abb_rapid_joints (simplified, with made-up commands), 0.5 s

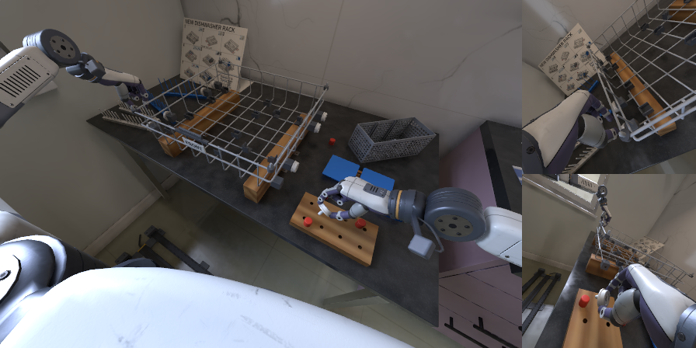R joints 79 70 -96 135 89 -22 0, 380 -82 92, -2 43 -90, 47 80 37, 17, tips 15 24 124, 16 67 125, 6 45 63, -10 42 56, -22 42 51. L joints 85 82 -75 77 99 -65 -21, 545 573 167, 0 0 -100, -97 23 0, 5, tips 15 -32 125, 15 -61 126, 6 -44 74, -10 -40 66, -22 -39 60. Torso joints 566. Base. Camera 122 21 511, 59 17 -79, 28 -96 0
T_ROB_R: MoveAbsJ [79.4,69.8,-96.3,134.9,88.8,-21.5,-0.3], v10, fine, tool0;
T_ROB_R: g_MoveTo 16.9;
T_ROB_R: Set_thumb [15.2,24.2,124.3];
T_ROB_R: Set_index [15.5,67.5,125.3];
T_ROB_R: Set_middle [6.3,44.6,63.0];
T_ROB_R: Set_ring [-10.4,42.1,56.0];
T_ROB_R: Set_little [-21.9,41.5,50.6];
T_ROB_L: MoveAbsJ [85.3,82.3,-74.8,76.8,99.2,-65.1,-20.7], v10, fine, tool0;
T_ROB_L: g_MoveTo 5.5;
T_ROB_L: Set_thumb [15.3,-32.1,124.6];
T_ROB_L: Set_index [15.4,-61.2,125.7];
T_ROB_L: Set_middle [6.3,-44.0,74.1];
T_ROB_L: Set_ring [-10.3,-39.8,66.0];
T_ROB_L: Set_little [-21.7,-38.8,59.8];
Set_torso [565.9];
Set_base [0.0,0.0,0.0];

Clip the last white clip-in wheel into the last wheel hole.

T_ROB_R: MoveAbsJ [74.6,67.0,-91.8,135.9,65.1,-25.2,42.1], v40, fine, tool0;
T_ROB_R: g_MoveTo 1.5;
T_ROB_R: Set_thumb [16.2,38.9,121.2];
T_ROB_R: Set_index [17.1,53.6,121.5];
T_ROB_R: Set_middle [6.3,44.7,62.9];
T_ROB_R: Set_ring [-10.6,42.4,55.7];
T_ROB_R: Set_little [-21.5,41.5,50.6];
T_ROB_L: Set_thumb [15.7,-32.1,124.8];
T_ROB_L: Set_index [16.0,-60.6,125.2];
T_ROB_L: Set_middle [6.0,-43.9,73.2];
T_ROB_L: Set_ring [-10.4,-39.8,66.1];
T_ROB_L: Set_little [-21.5,-38.8,59.9];
Set_base [0.0,0.1,0.0];
